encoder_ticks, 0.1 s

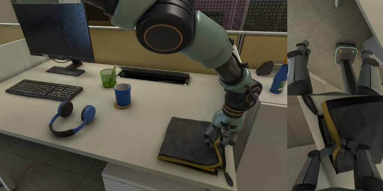R joints -48 59 31 135 -51 -133, -25 -747 791, 9 7 -99, 76 64 11, 0, tips 0 -2 144, 12 15 145, -12 13 146. L joints 25 0 81 0 -106 90, 544 236 903, 0 0 -100, 0 -100 0, 126, tips 0 75 145, 12 -74 147, -12 -74 147. Torso joints 807. Camera -318 -329 1272, 77 -37 -52, -45 -89 -3
1506,2724,2398,3587,1463,539,0,0,-2,144,12,15,145,-12,13,146,2331,2048,2973,2047,839,3071,126,0,75,145,12,-74,147,-12,-74,147,807

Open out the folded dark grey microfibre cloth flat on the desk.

1452,2752,2430,3640,1436,546,0,0,11,137,12,7,142,-12,1,142,2331,2049,2972,2049,840,3072,126,0,75,145,12,-74,147,-12,-74,147,807
